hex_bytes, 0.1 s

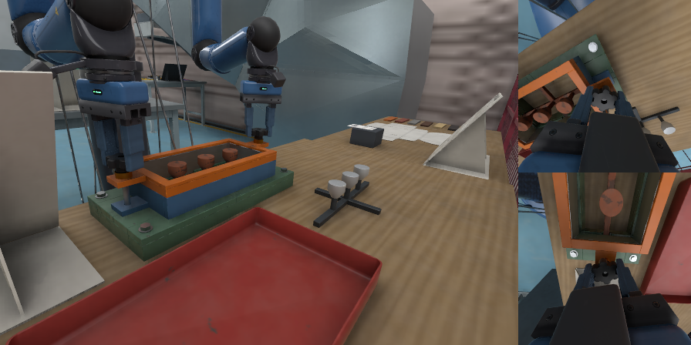R -215 149 417, 0 100 0, 91 0 -40, 42. L 7 148 686, 0 100 0, 97 0 22, 42. Base. Camera 279, 2 36 93, 100 -5 0

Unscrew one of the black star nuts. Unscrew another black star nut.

8008008008008008006C980080180080B8077B76C8800800800
